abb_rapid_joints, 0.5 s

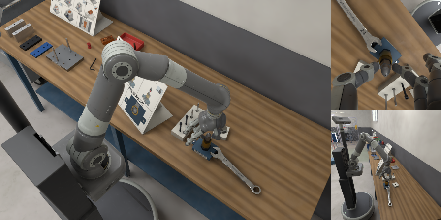R joints 3 24 -32 108 0 61 163, 497 -253 131, 0 0 -100, -73 68 0, 29, tips 0 -28 175, 30 95 177, 0 25 177, -30 97 176. Torso joints 755. Base. Camera -120 -546 1237, 43 39 -81, 68 -73 1
MoveAbsJ [3.3,24.1,-32.3,108.4,-0.2,60.8,163.1], vmax, fine, tool0;
g_MoveTo 29.3;
Set_thumb [0.0,-28.0,175.2];
Set_index [30.3,94.8,176.6];
Set_middle [0.0,24.6,177.3];
Set_ring [-30.3,96.8,175.8];
Set_torso [754.7];
Set_base [0.0,0.0,0.0];

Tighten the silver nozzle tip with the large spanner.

MoveAbsJ [1.9,20.9,-33.8,106.4,-4.3,66.5,163.1], vmax, fine, tool0;
g_MoveTo 33.0;
Set_thumb [0.0,-29.0,175.7];
Set_index [30.3,122.4,159.1];
Set_middle [0.0,27.1,178.4];
Set_ring [-30.3,122.4,159.0];
Set_base [-0.1,0.0,0.0];
